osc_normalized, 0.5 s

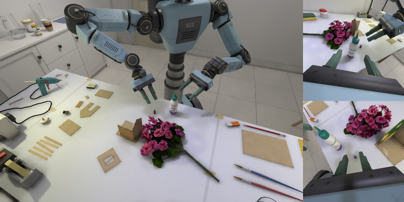R 341 -319 90, 63 23 -74, 34 -94 0, 34. L 382 -148 111, 16 -88 -44, -98 -18 1, 68. Camera 857 -498 616, -67 23 -70, 35 93 -3

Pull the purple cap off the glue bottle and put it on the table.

done
